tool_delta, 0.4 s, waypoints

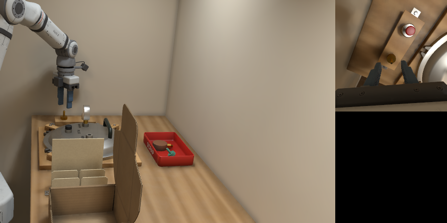R -355 525 1542, 1 100 -2, 78 -2 -63, 44. Camera 615, 4 31 95, 99 -11 0

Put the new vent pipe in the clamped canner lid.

R495500552500500500500
